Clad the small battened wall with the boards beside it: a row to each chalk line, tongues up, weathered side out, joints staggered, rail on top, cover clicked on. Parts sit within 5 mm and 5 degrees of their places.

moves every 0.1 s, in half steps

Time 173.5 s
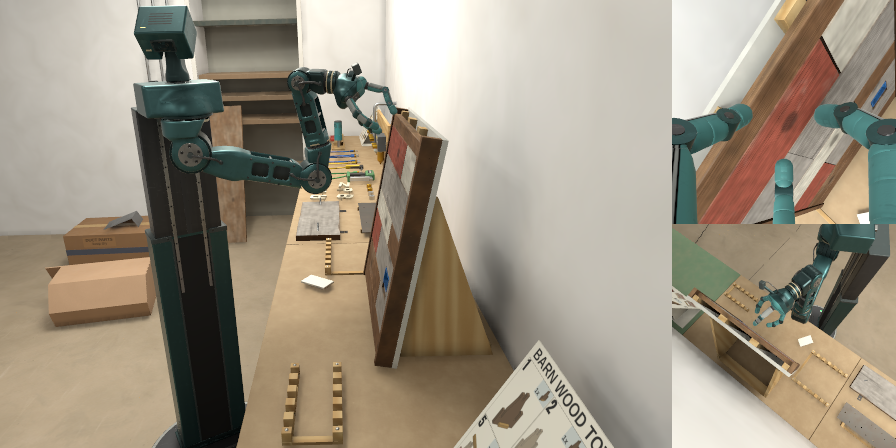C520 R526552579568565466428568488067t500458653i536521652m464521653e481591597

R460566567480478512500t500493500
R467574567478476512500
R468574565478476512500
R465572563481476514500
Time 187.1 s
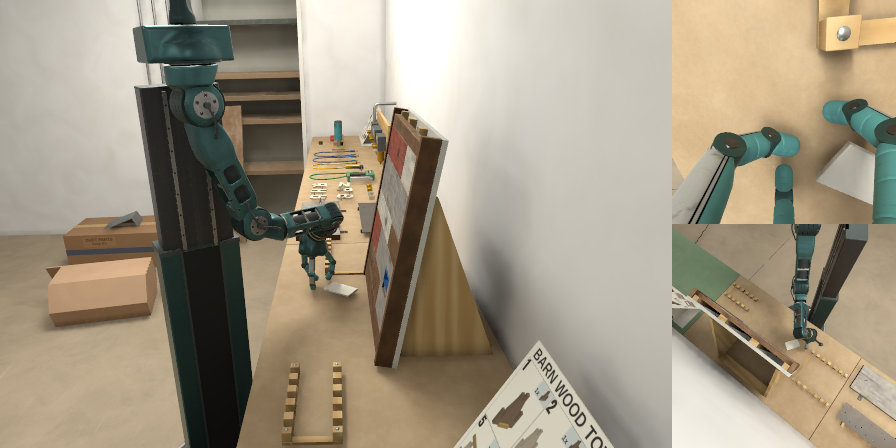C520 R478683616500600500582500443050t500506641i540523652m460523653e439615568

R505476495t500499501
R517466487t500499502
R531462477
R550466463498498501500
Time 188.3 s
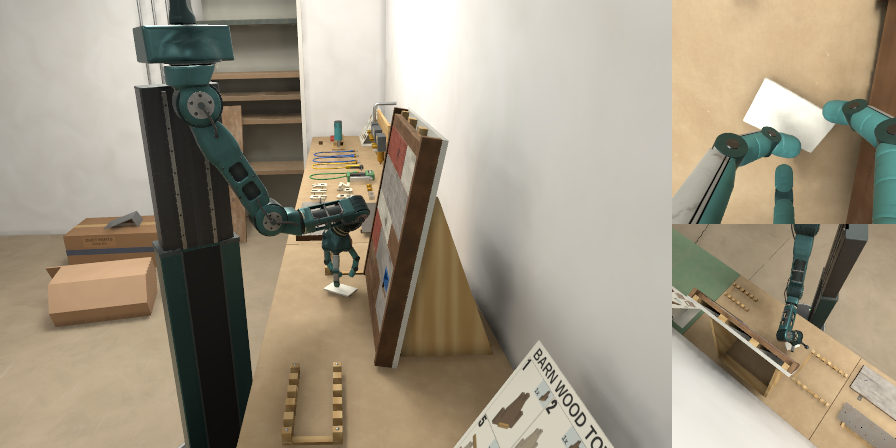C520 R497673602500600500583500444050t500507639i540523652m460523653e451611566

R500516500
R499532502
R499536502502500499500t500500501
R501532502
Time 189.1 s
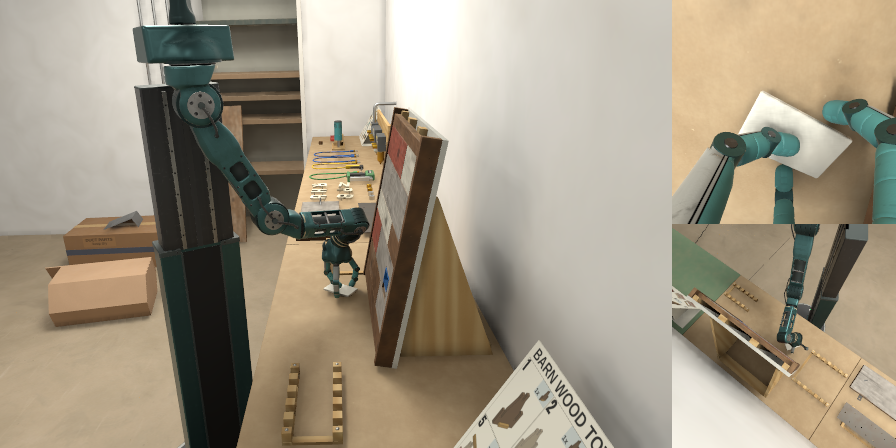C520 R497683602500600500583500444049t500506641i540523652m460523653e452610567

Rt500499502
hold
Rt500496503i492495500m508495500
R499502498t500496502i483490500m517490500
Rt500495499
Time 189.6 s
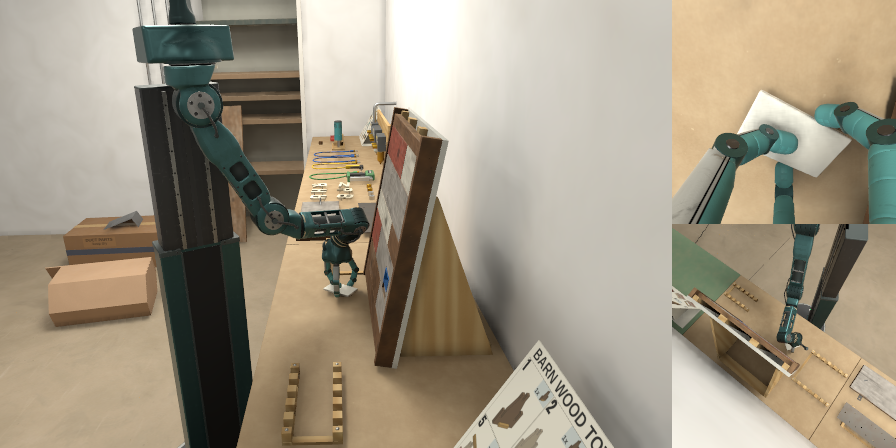C520 R497682602500600500583500444039t500504643i534519653m465520654e452610567

Rt500492500i487492500m520488498
Rt500497498i479488496m522488496
Rt500503498
R499504502500500500500t500506500i478487495
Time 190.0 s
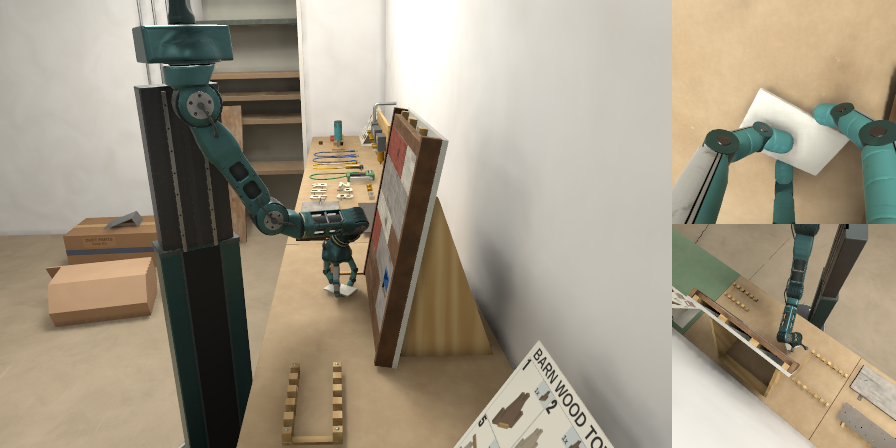C520 R497682602501600500583500444036t500501641i533519655m465520656e452610567

Ri479488494
R498506501t500502502
hold
hold
R498486501
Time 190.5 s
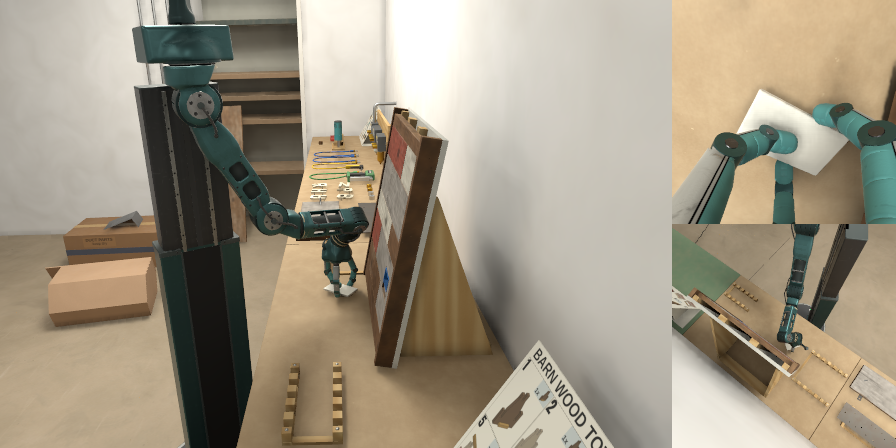C520 R497682602501600500583499444038t500504643i533519656m465520656e452610567

R498468501
R501456502503504495500
R500456500507510488500
R496474495511516480500
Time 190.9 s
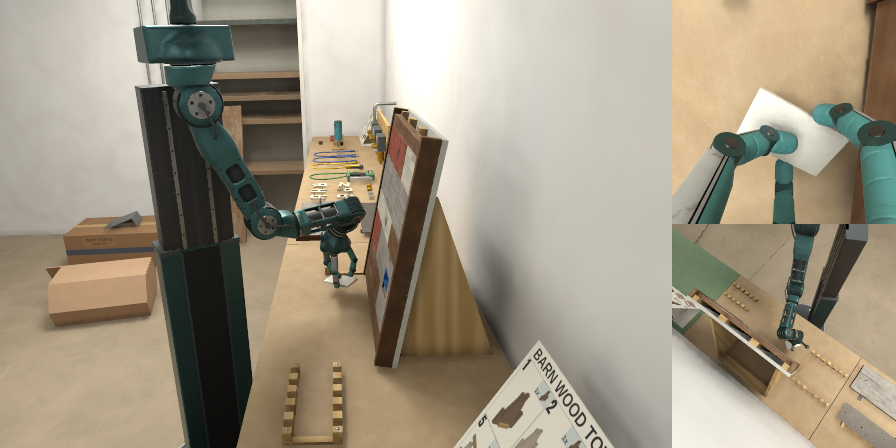C520 R497673602507600503580497440038t500504643i533519656m465520656e447613565

R497492490514518475500
R500498485516520475500
R502496479518520474500
R504488468518520474500
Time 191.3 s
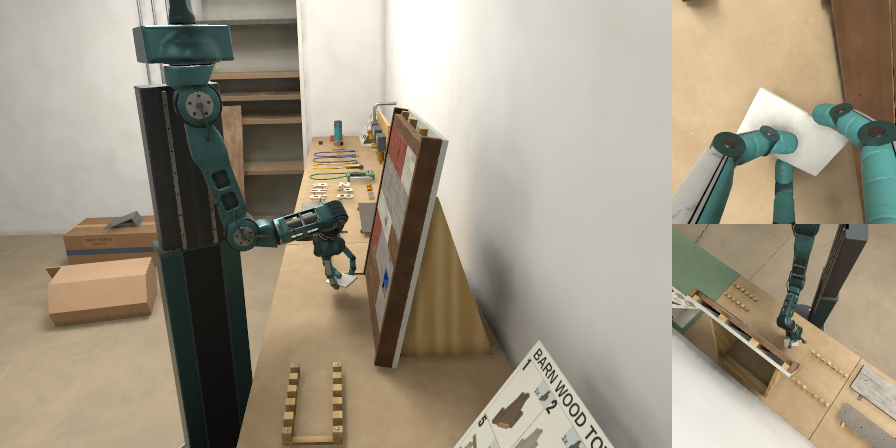C520 R497672599527595513568491428038t500504643i533519656m465520656e434618558

R504480455518518474500
R506472438517516472500
R509466425519516472500
R510464423517516472500
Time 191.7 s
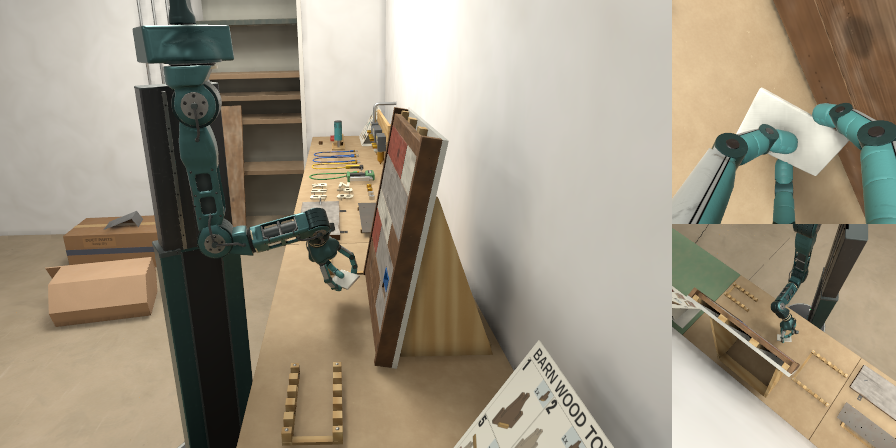C520 R500665585547585521556489418038t500504643i533519656m465520656e419620551

R510466425515516473500
R512468428513518472500
R513470432513520472500
R511470435513520472500
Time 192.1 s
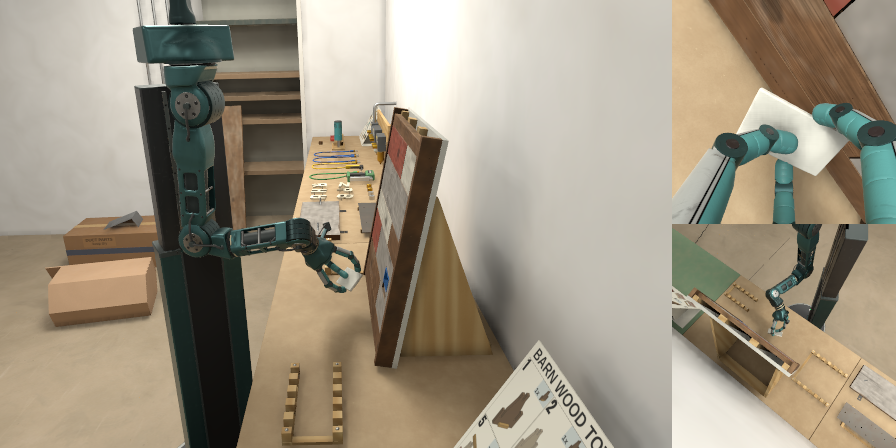C520 R503658570567571522542488410038t500504643i533519656m465520656e408619552

R511470435511520472500
R511470435511520472500
R513470434511520470500
R513470434511520470500
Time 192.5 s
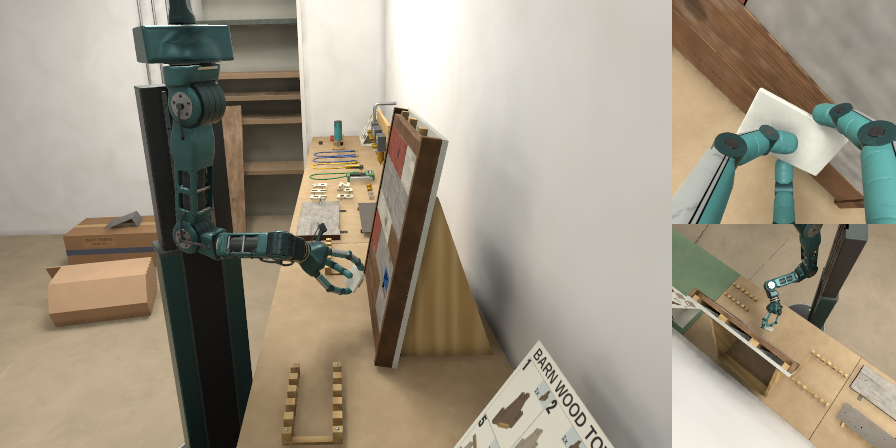C520 R506650555583553517526489404038t500504643i533519656m465520656e403618557

R513470434511520472500
R515470434511520472500
R517470433511520470500
R519470435511520472500
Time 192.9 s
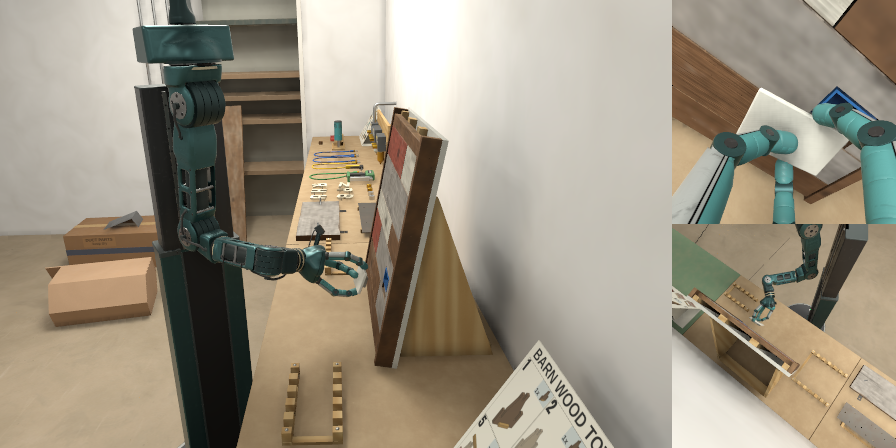C520 R509643540594532507510493401038t500504643i533519656m465520656e405618560

R522472438512518474500
R525476446508514477500
R521482457505510482500
R514490475504506491500
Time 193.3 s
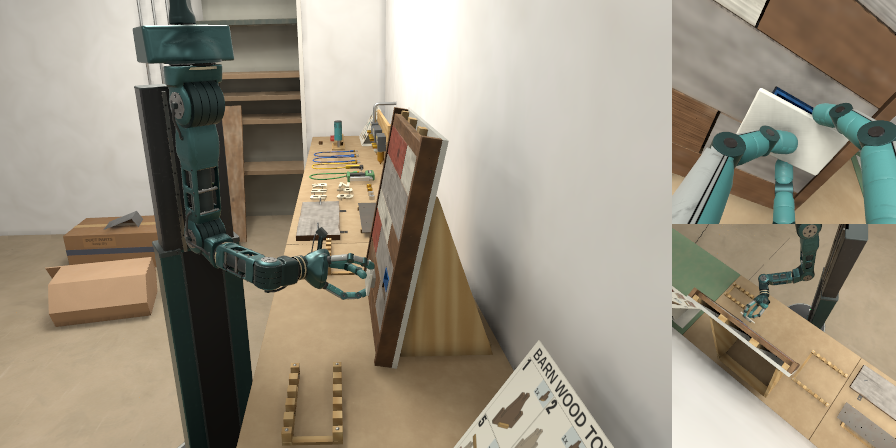C520 R514638529599517500500499400038t500504643i533519656m465520656e410619557

hold
hold
hold
hold
hold
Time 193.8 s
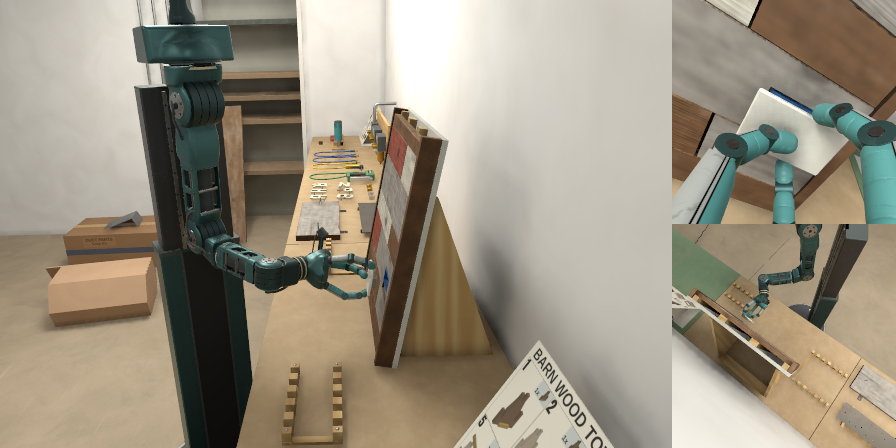C520 R514638529599517499500499400038t500504643i533519656m465520656e410619557

R501500502
hold
hold
hold
R512500499502498501500
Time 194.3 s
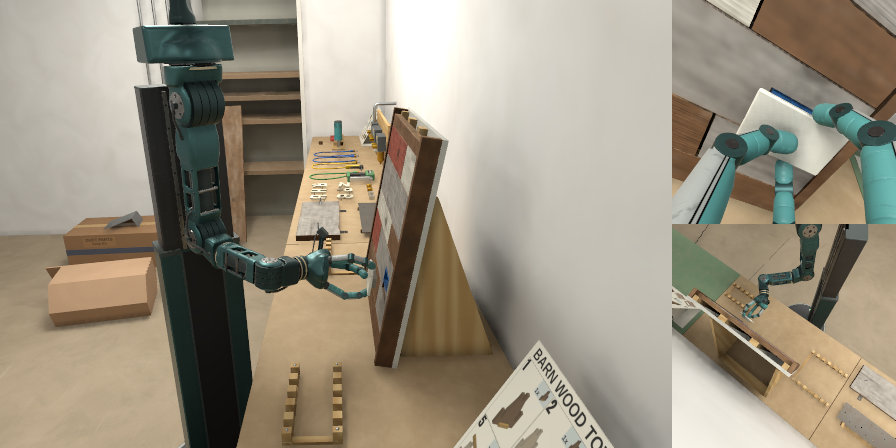C520 R514638529599517499500499400038t500504643i533519656m465520656e410619557

R524502496505496503500
R526502497504496501500
R523502500
R517502502
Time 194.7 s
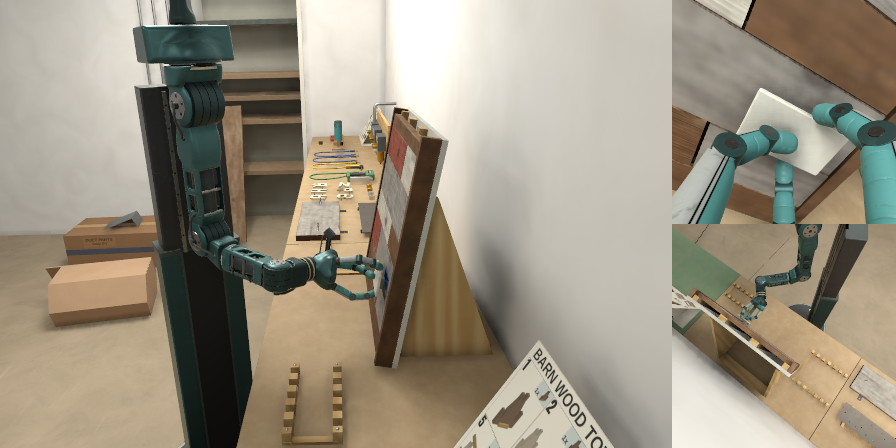C520 R519639529598518502502502400038t500504643i533519656m465520656e414620553

R513502501
R512502499
R510502499
R506500500
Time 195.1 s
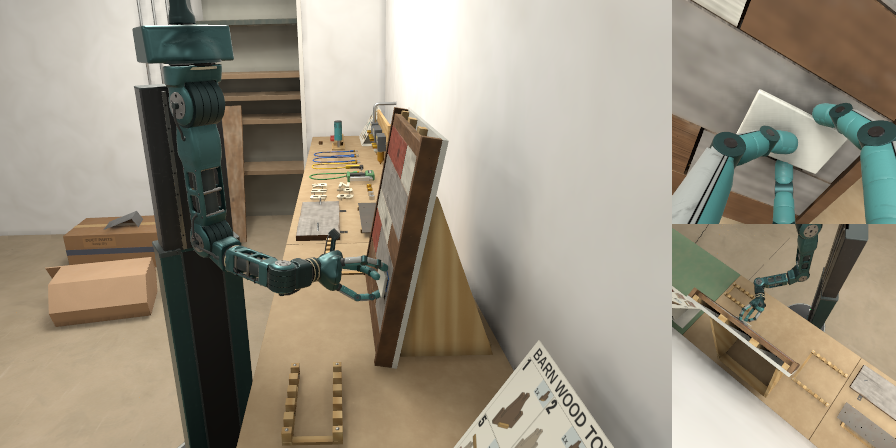C520 R522639529598518502502502400038t500504643i533519656m465520656e416620552

hold
hold
hold
Rt500502497i503502500m498501500
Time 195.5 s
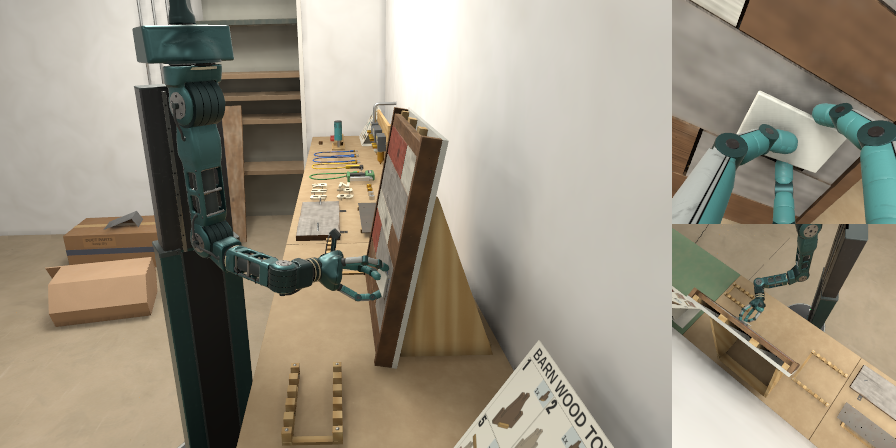C520 R522639529598518502502502400038t500504643i533519656m465520656e416620552

Rt500503497i526515500m476514500
Ri528516499m473516498
Rt500501499i530517497m470517496
Ri529517491m471517492
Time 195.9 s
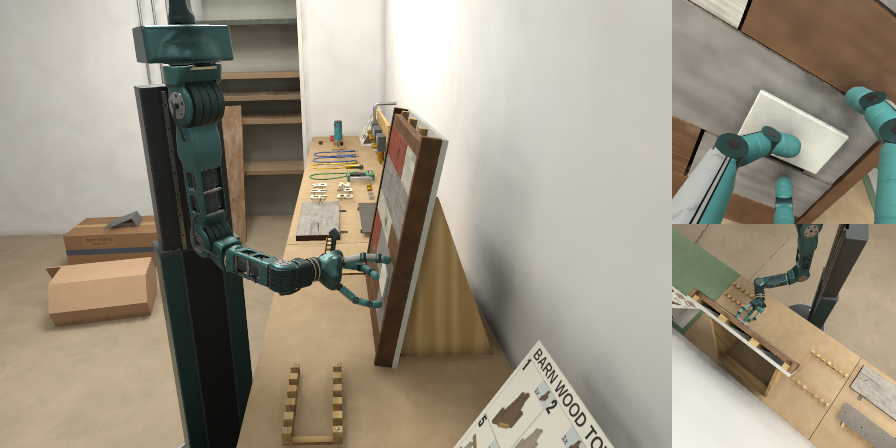C520 R522639529598518502502502400085t500507640i562536655m436537655e416620552

Ri527516489m472516487
Ri523513489m476514487
R500500500t500499501i517510490m482510489
Rt500498504m491505494
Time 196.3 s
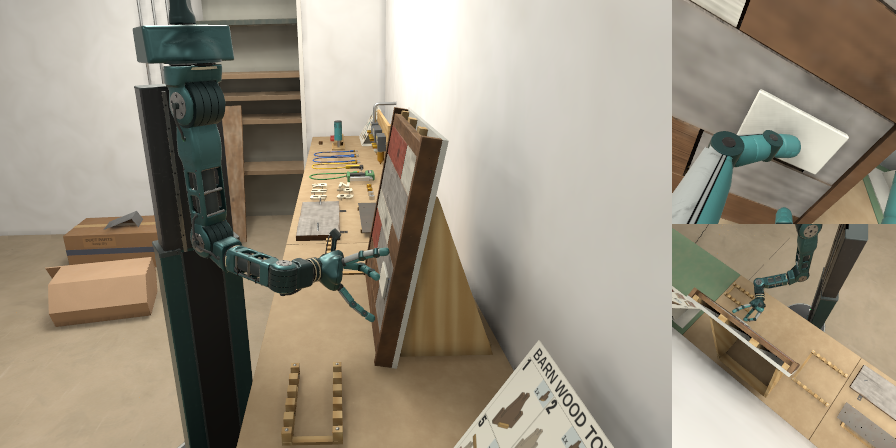C520 R522639529598518502502502400128t500506641i590552642m409553641e416620552

Rt500496505
Rt500497504
hold
Rt500499501
hold
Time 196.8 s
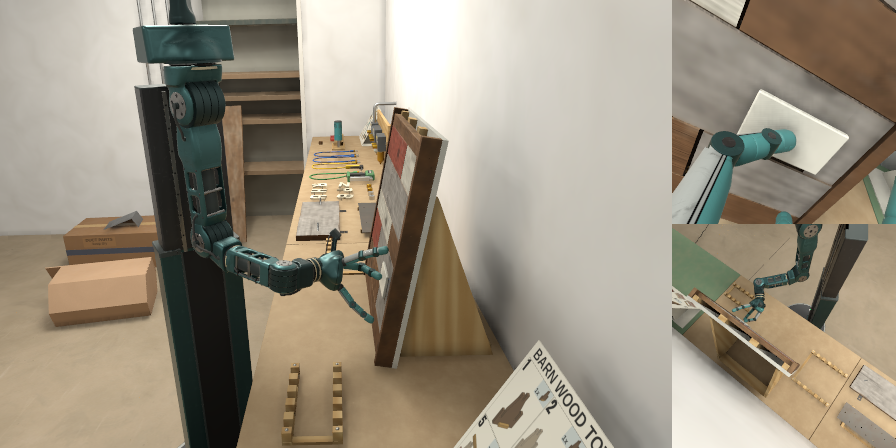C520 R523639529598518502502502400128t500503646i593554640m407554640e416620552

R499500498
hold
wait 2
R502500499
R506500500
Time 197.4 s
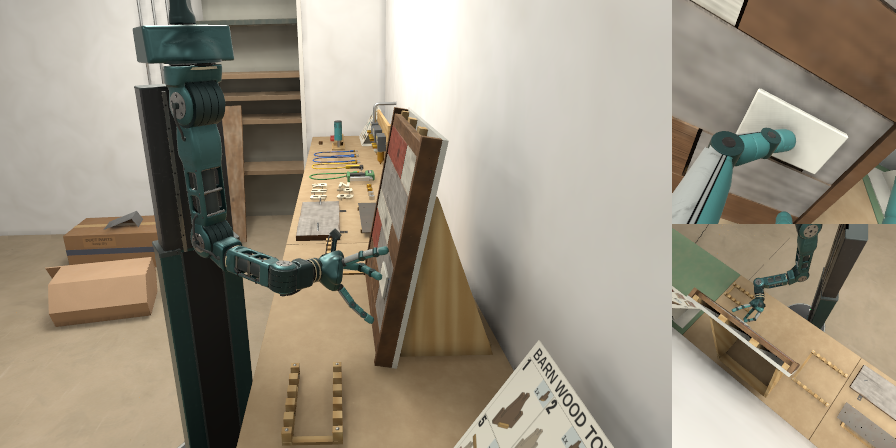C520 R523639529598518502502502400128t500503646i593554640m407554640e416620551

R511502501
R514502498
R518502497t500499500
R522504498t500500499
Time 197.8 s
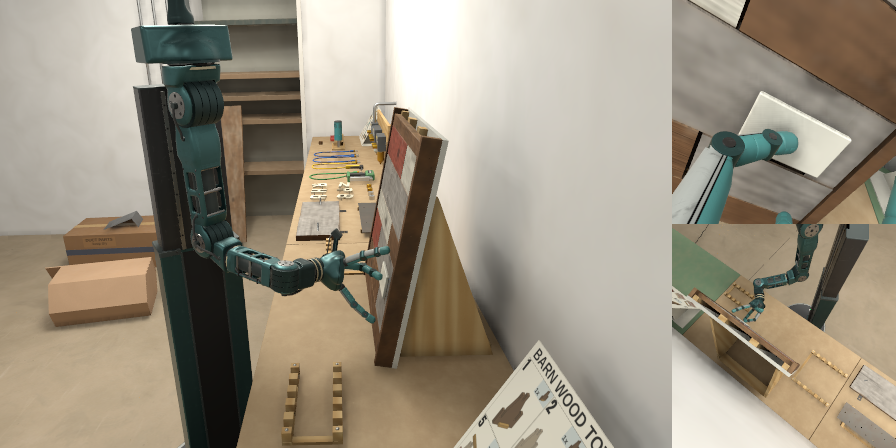C520 R524639529598518502502502400130t500505643i593554640m407554640e417620551

R526504495t500500499
R525504493
Rt500497504
R520504490t500494508
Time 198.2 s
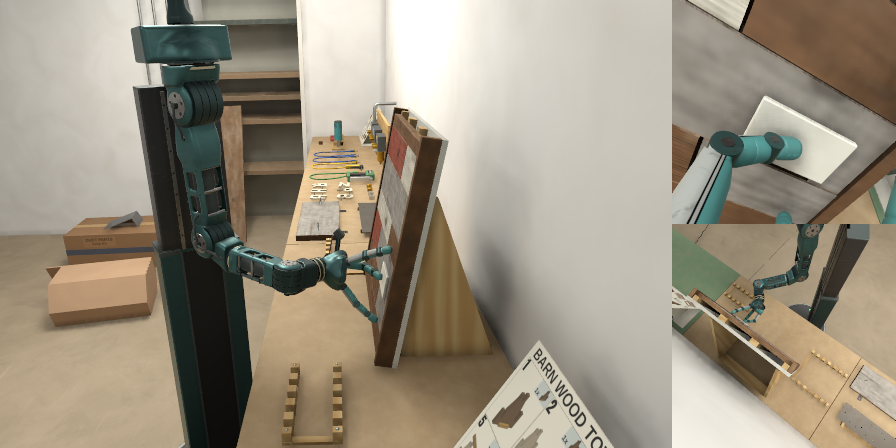C520 R525639530598518502502502400132t500508638i593554640m407554640e418620550

Rt500491511
Rt500488513
R518504489t500468516i474485512m526485513
R509502489t500427510i455474513m545474513
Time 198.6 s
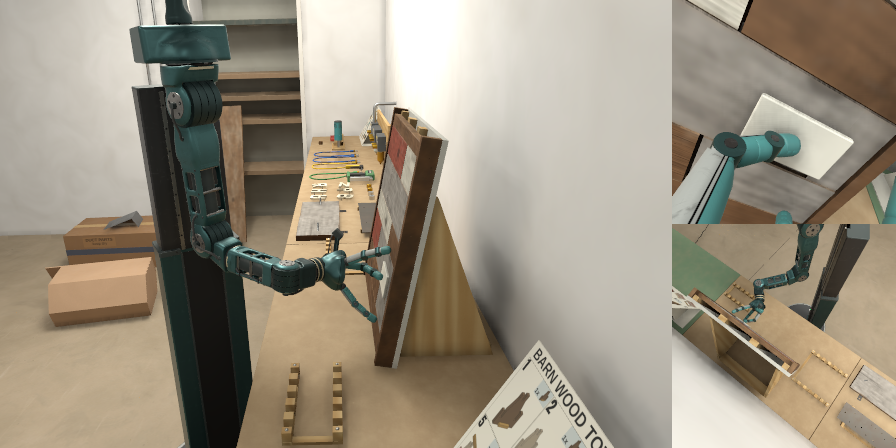C520 R524639529598517502501502400122t500505643i588551644m412551643e417620550

R495498495t500413503i465480509m535480509
R468492505t500421500i487493502m513492502
R444484509t500449493i506503500m494504500
R419470508t500489501i513507500m487507500
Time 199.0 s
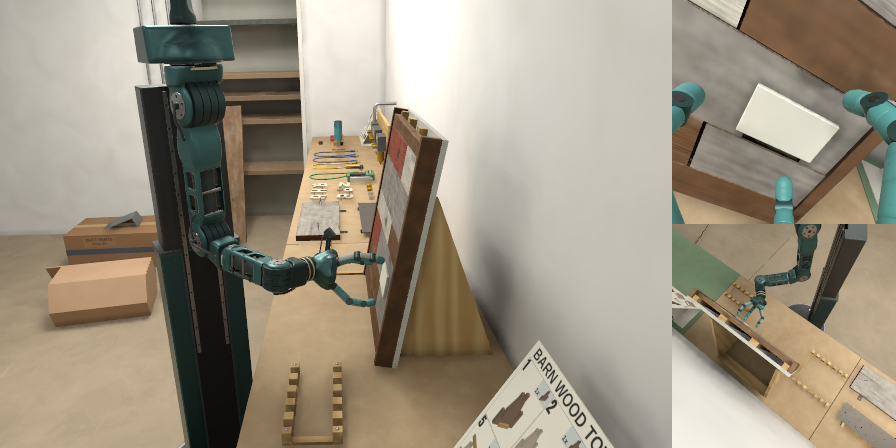C520 R517637528598518502502502400128t500416647i558533653m443533653e413619555

R411458501t500499505i515509499m485509499
R422450496t500504506m489506500
R441448495t500502503
R465458499i502501500m498501500
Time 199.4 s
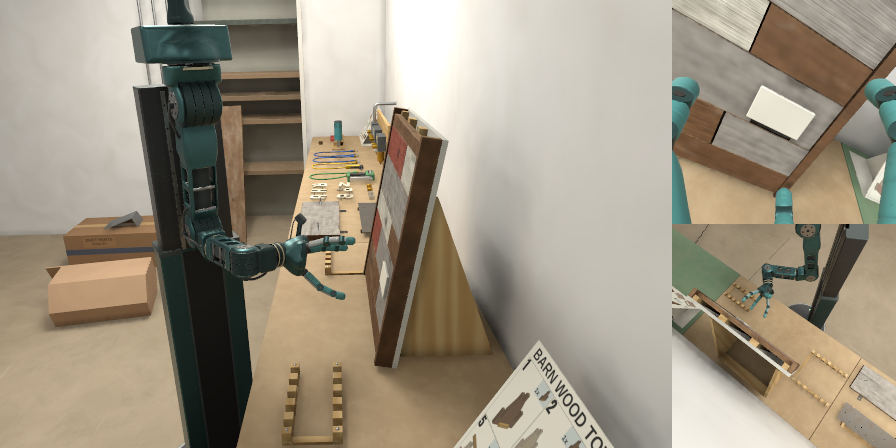C520 R500627528598518502502502400148t500414652i572542652m427542652e408618564

R480472501
R490484501500500500500
hold
hold
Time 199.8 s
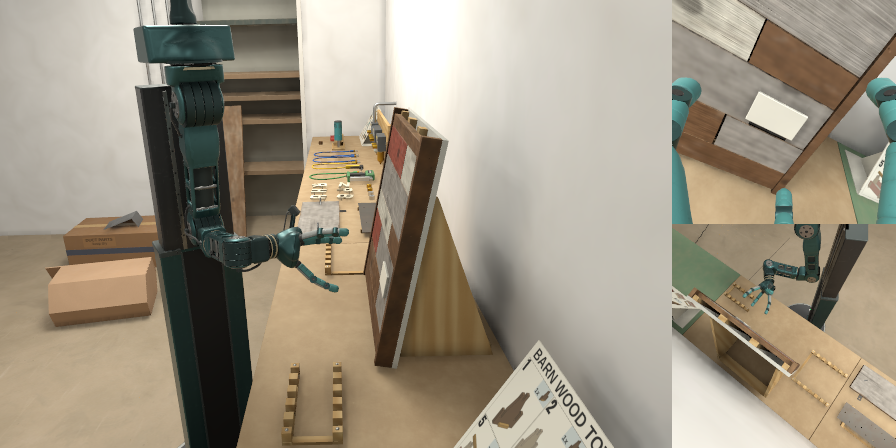C520 R497623529598518502502502400148t500415652i573542652m427542652e407618566

hold
hold
hold
R502500501
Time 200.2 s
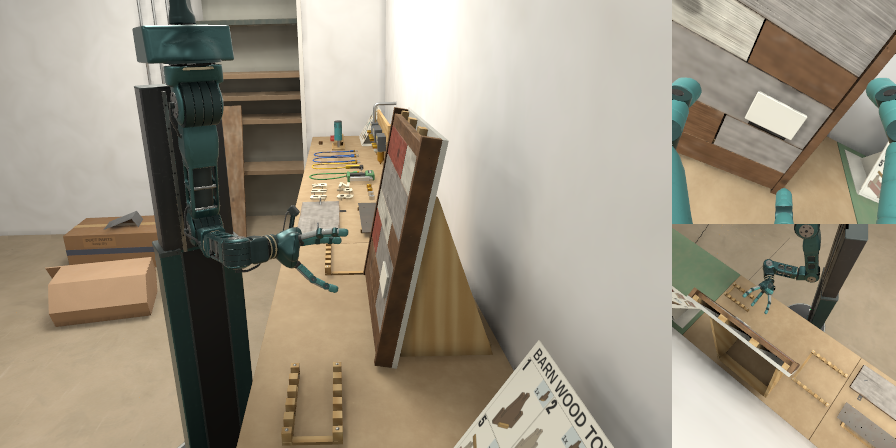C520 R497623528598518502502502400148t500415652i573542652m427542652e407618566

hold
R500500500
hold
hold
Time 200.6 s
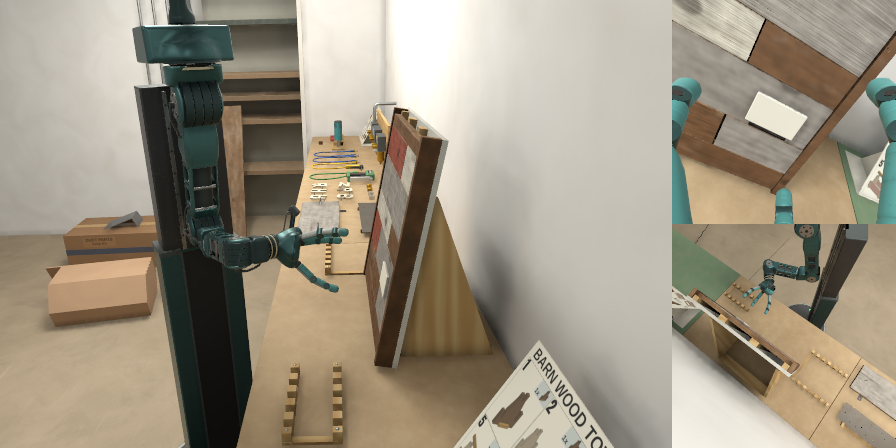C520 R497623529598518502502502400148t500415652i573542652m427542652e407618566

hold
hold
hold
hold
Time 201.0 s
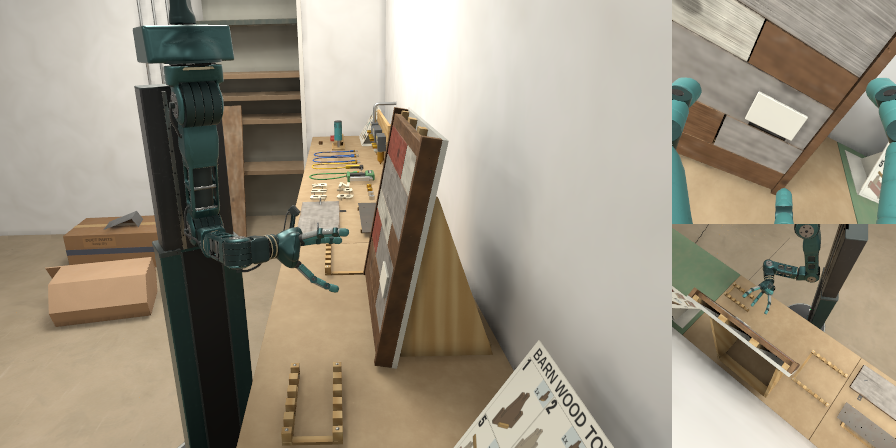C520 R498623529598518502502502400148t500415652i573542652m427542652e407618566

hold
hold
hold
hold
